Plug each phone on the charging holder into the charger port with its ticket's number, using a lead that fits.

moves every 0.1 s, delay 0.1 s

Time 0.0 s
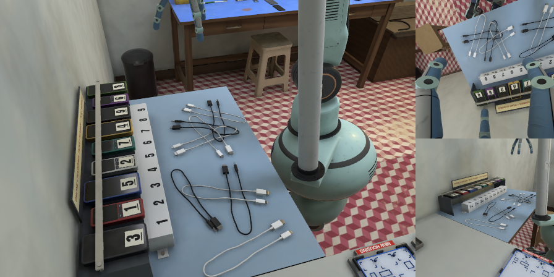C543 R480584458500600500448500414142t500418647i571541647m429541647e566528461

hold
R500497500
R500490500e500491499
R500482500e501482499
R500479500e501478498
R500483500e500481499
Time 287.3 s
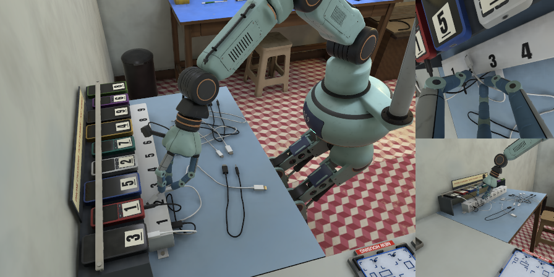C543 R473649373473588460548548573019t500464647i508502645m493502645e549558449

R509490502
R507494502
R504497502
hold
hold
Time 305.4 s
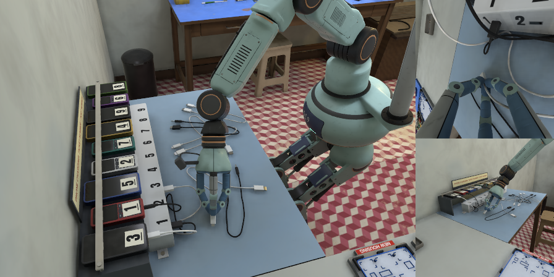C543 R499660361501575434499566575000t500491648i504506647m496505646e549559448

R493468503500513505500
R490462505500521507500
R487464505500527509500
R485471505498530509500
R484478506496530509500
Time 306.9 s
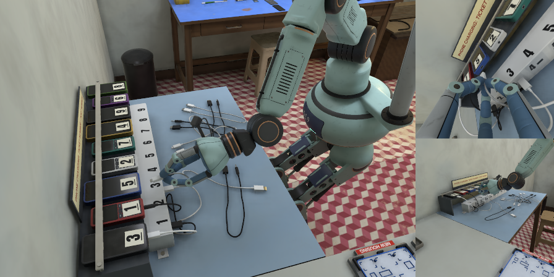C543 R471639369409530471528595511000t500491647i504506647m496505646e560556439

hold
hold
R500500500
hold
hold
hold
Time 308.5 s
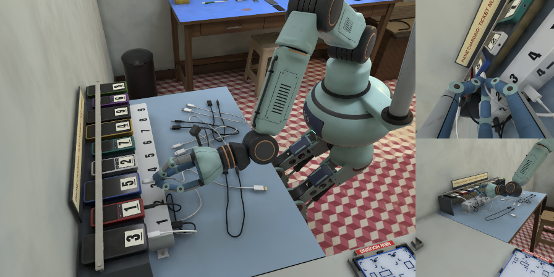C543 R467641368405517472516599506000t500491647i504506647m496505646e557565433

hold
hold
hold
R499501500502500500500
R498502499504500501500
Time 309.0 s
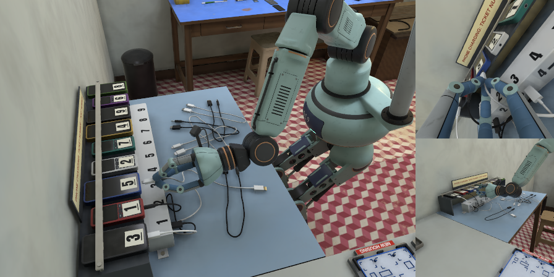C543 R467641367405516472515599506000t500491647i504506647m496505646e557565433

hold
R498500499
R498500499
R497500499
hold
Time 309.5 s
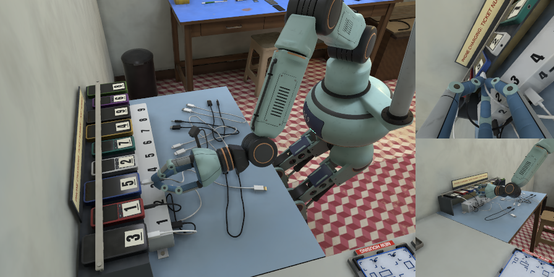C543 R466641367405516473514599509000t500491647i504506647m496505646e556566433

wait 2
R497500500
R496500499
R495500499
R494500499
hold
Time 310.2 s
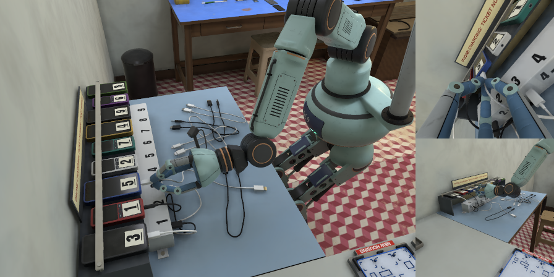C543 R466641367405516473514599509000t500491647i504506647m496505646e556566433

hold
hold
R495500499
R493500498
R491500498
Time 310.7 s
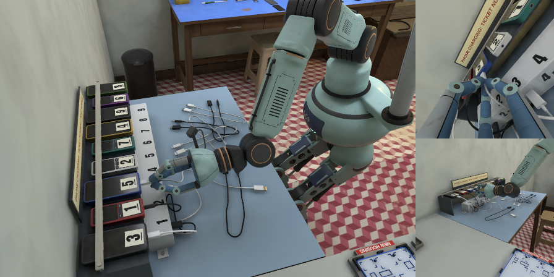C543 R465641367405516473514599509000t500491647i504506647m496505646e556567433

R490499498
hold
hold
hold
R493500498
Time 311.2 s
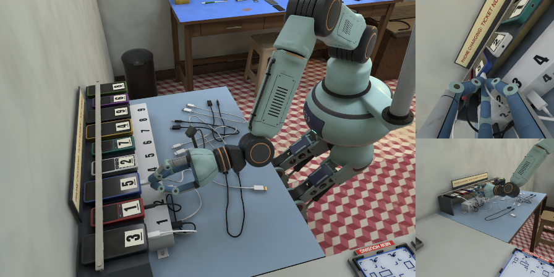C543 R464641367405516473514599510000t500492647i504507647m495505647e556567433

R495500499
R496500499
R498500500
R499500500
R501501500
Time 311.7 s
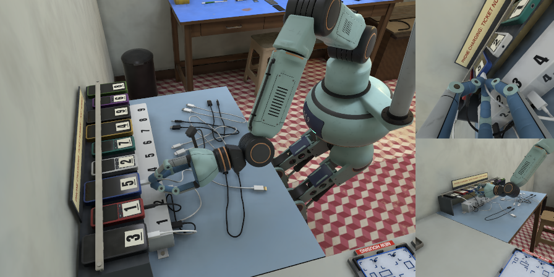C543 R465641367405516472514599509000t500492647i503507647m495505647e556566433

hold
Rt500517491i483485486m518487487
Rt500514492i486487488m515489489
hold
hold
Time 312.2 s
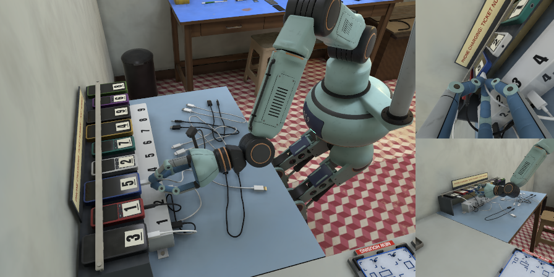C543 R465641367405516473514599509000t500491647i503506647m495505647e556567433

Rt500512493i488489490m513491490
Rt500503497i499495496m503497496
Rt500492499i511502499m491503499
R501500501t500489500i515505500m487506500
Rt500489500i516505501m486507501
Rt500494500i509504501m492504501
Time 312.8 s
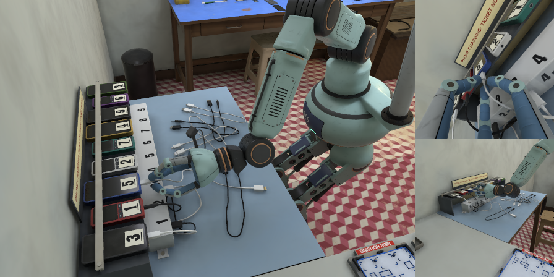C543 R465641367405516473514599509016t500482646i513509646m487508646e556567433

Rt500498500i503501501
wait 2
R501499500
hold
R502499500
R503496501
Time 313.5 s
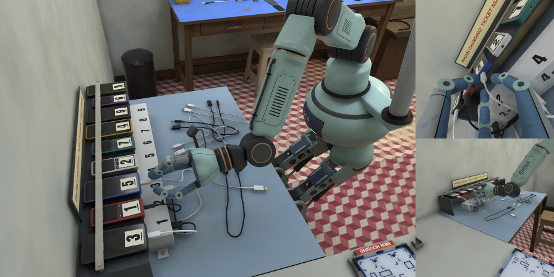C543 R465641367405516473514599509027t500479647i519511647m482511646e556566433

R506492502
R509486503
R513479503
R515474504
R517472505
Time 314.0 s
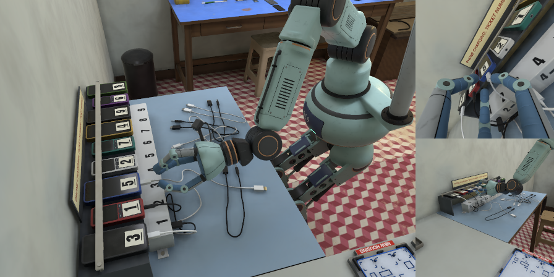C543 R469635368405516473514599509027t500479647i519511647m482511646e559560435

R516473505
R515474504
R510482503
R505492501
hold
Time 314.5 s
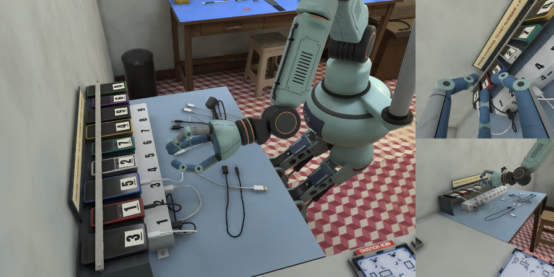C543 R477621371405516472514599509027t500479647i519511647m482511646e566549441

hold
hold
R502500502510495500500t500488500i510506499m490506500
R505500505519490500500t500485500i513507499m487508500
R507500508525485501500i511507500
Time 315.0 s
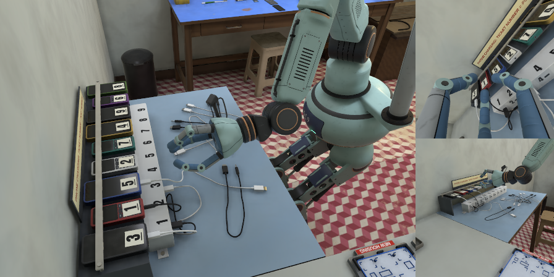C543 R478621371407519470513597519037t500473647i522513647m477513646e566548442

R508502508529482501500
R508503509530481502500m498501500
R508503508529481503500
R508503509529480504500
R508504508529480505500
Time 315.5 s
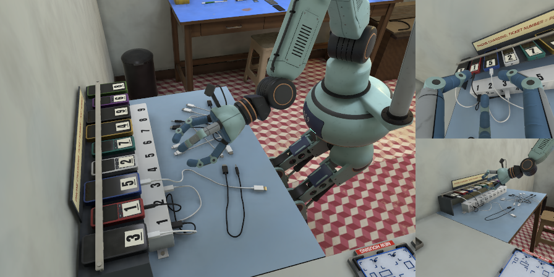C543 R483623375418534454493573568056t500464647i531518647m469518646e568540453

R508504508528479506500
R508505508527479506500
R508505508527478507500
R508505507527478507500
R508505507527478508500
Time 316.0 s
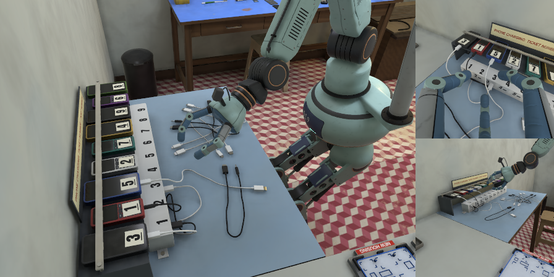C543 R488626380432550446454528584056t500464647i531518647m469518646e570535461

R508506507526477508500
R508506507525476508500
R507507507525476508500
R507507507524475508500
R507508507523474507500
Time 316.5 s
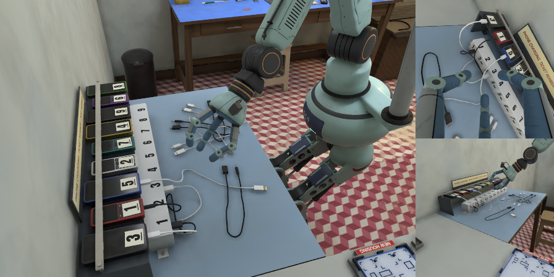C543 R492630384446565447421482559056t500464647i531518647m469518646e571532465

R507508508522474507500
R507508506520474507500
R508509506519471506500
R508510506518470505500
R507510506518470506500
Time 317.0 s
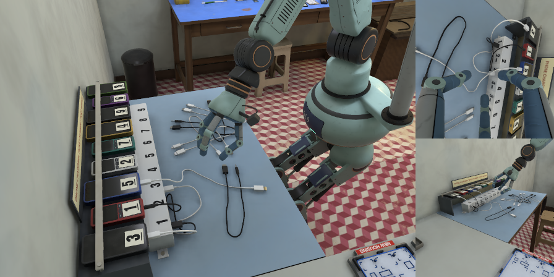C543 R497635388462579451410457502056t500464647i531518647m469518646e570532466

R507511507518469506500
R508512507517469505500
R508514506517469504500
R507514506517468503500
R507515506516468502500
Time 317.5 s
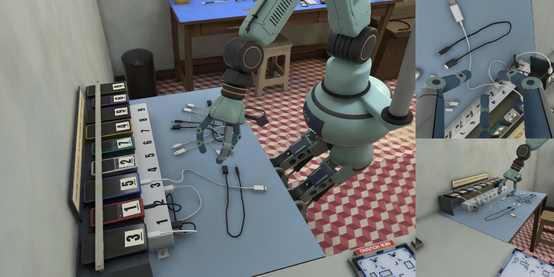C543 R501642392479590462432458440056t500464647i531518647m469518646e567535464

R507516506515469502500
R508519505515468501500
R508521505515468500500
R507523505515469499500
R506524505514471498500
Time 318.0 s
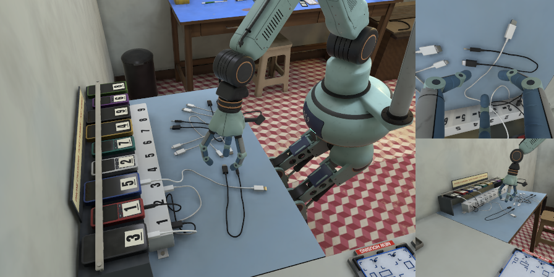C543 R506652396494598481482480404056t500464647i531518647m469518646e562541458

R505523504511476497500
R504515502507486498500
R502506501
hold
R500500500
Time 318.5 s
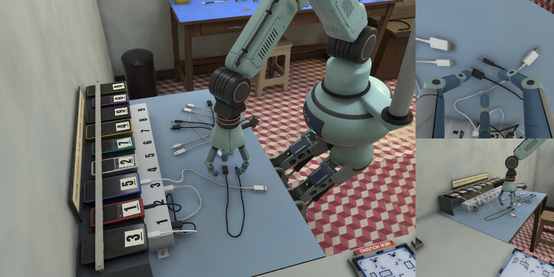C543 R508660397500600494510494401056t500464647i531518647m469518646e558548452

Ri494496500m506496500
Ri496497502m504497502
Ri496497501m504497501
Ri496497501m505498501
Ri495497501m505498501
Ri495497501m505498501
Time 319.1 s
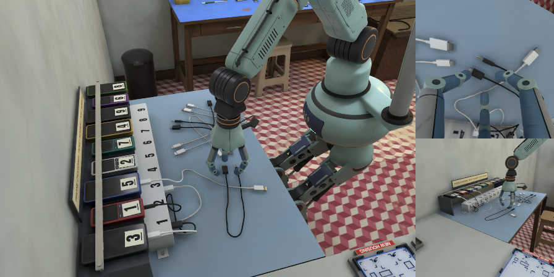C543 R508660397500600494510494401048t500464647i526515648m474515648e558548452

Ri494497500m505497500
Ri493496499m506496499
Ri492496498m507496499
Ri492496498m507496499
Rm506496499
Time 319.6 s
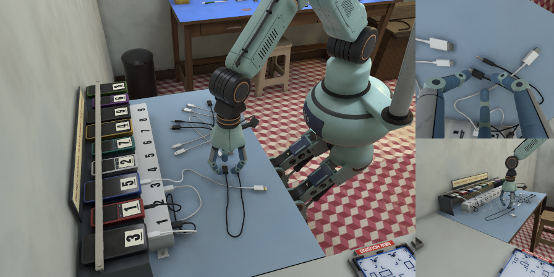C543 R507660397500600494510494401035t500464647i517510648m482510648e558548452

hold
hold
R499504500501500499500
R499509499503500499500
R499510499
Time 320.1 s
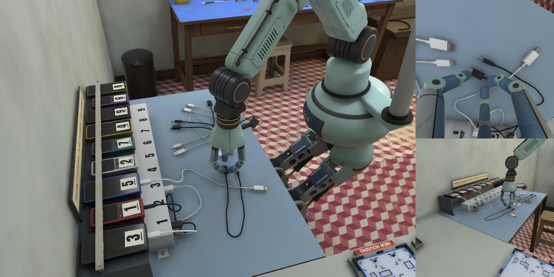C543 R507660397501600494510494401027t500464646i512507647m488507647e557548451

R500507499
R500506501
R500505501
R500503501t500501500
hold
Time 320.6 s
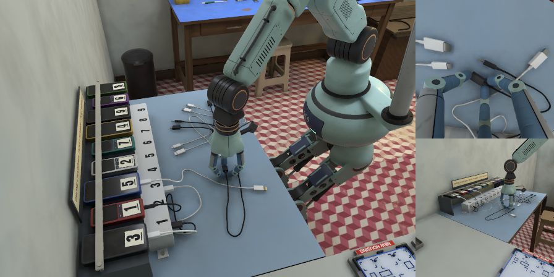C543 R507664397501600497510496401026t500464646i512507647m488507647e556551449

Rt500502501
hold
Rt500501501i494496499m506497499
Rt500499500
Rt500499499m506497499
Rt500499499i494496498m506497498
Rt500499499i492496497m509496497
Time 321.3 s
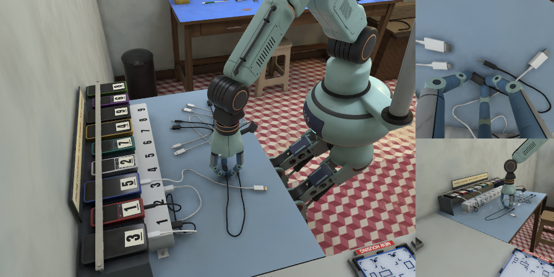C543 R507664397501600497509497401021t500464646i509505647m491505647e556551449

Ri491496496m510496495
Rt500501500i489496494m511496494
Rt500503500
Rt500504501i488497494m511497494
hold
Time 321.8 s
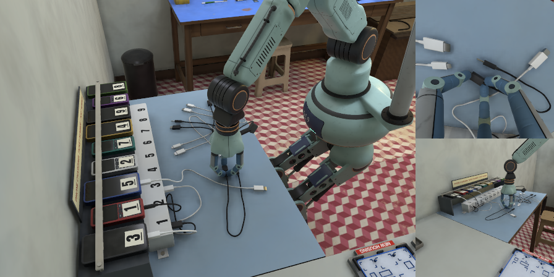C543 R507664397501600497510497401020t500464646i508503647m492503647e556551449

hold
hold
hold
R501500498505500501500t500506499i493497497m507497497
R501497497510500501500t500512497i486493492m514493492
R500495495515500501500t500518494i479489485m521489485
